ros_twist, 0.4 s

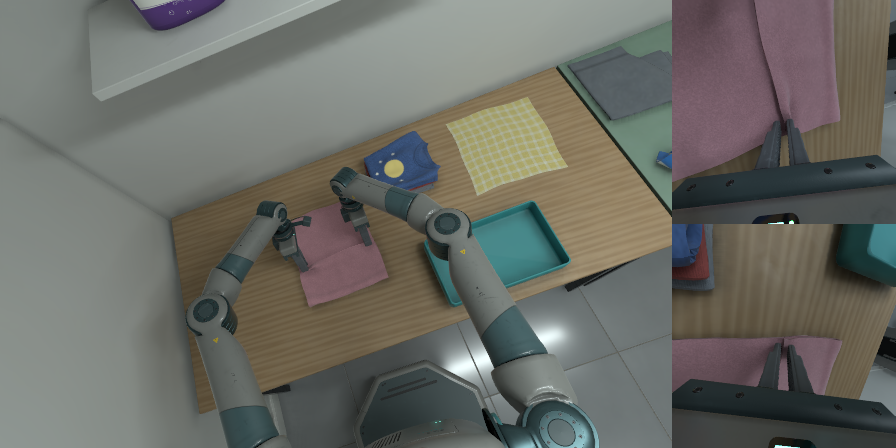R 668 -55 23, -38 0 -92, -92 -1 38, 13. L 658 173 24, -38 0 -93, -93 0 38, 12. Base. Camera 231 -63 1207, 41 7 -91, -29 -94 -20

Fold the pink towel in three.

right_twist: {linear: {x: 0.027, y: 0.001, z: 0.012}, angular: {x: 0.00, y: 0.00, z: 0.00}}
right_gripper: {position: 0.024}
left_twist: {linear: {x: 0.028, y: 0.000, z: 0.013}, angular: {x: 0.00, y: 0.02, z: 0.02}}
left_gripper: {position: 0.024}
cmd_vel: {linear: {x: 0.000, y: 0.000}, angular: {z: 0.000}}
